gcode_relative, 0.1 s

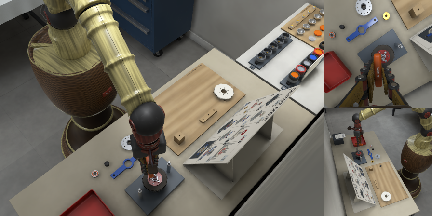R 668 -245 195, 0 -1 -100, 65 76 -1, 14. Base. Camera 908 -507 1039, -34 45 -83, 79 61 1

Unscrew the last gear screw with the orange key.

G91 G1 X0.2 Y-0.2 Z1.9 A-0.1 B-0.2 C-7.2 S0.0
